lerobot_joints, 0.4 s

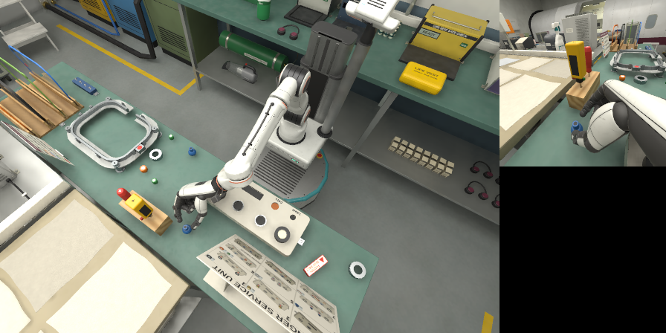R joints -6 20 86 -66 53 113, 824 -42 58, 63 12 -77, 19 -98 0, 21, tips 22 36 177, 22 96 178, 9 61 105, -14 57 93, -30 56 84. Torso joints 272. Base. Camera 902 294 926, -41 -28 -87, -58 81 1
{"j1.pos": -5.7, "j2.pos": 20.0, "j3.pos": 85.8, "j4.pos": -65.7, "j5.pos": 52.5, "j6.pos": 113.4, "grip.pos": 16, "thumb_x.pos": 21.5, "thumb_y.pos": 36.2, "thumb_z.pos": 177.0, "index_x.pos": 21.6, "index_y.pos": 96.2, "index_z.pos": 178.5, "middle_x.pos": 8.5, "middle_y.pos": 61.4, "middle_z.pos": 105.2, "ring_x.pos": -13.7, "ring_y.pos": 57.3, "ring_z.pos": 93.4, "little_x.pos": -30.3, "little_y.pos": 55.8, "little_z.pos": 84.2, "t1.pos": 271.7, "forward.pos": 0.0, "left.pos": 0.0, "turn_left.pos": 0.0}

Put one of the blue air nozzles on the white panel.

{"j1.pos": -5.8, "j2.pos": 22.6, "j3.pos": 84.5, "j4.pos": -66.7, "j5.pos": 51.6, "j6.pos": 115.5, "grip.pos": 16, "thumb_x.pos": 21.6, "thumb_y.pos": 35.8, "thumb_z.pos": 177.1, "index_x.pos": 21.1, "index_y.pos": 96.6, "index_z.pos": 178.5, "middle_x.pos": 8.3, "middle_y.pos": 61.4, "middle_z.pos": 105.3, "ring_x.pos": -13.8, "ring_y.pos": 57.3, "ring_z.pos": 93.4, "little_x.pos": -30.1, "little_y.pos": 55.8, "little_z.pos": 84.3, "t1.pos": 271.7, "forward.pos": 0.0, "left.pos": 0.1, "turn_left.pos": 0.0}
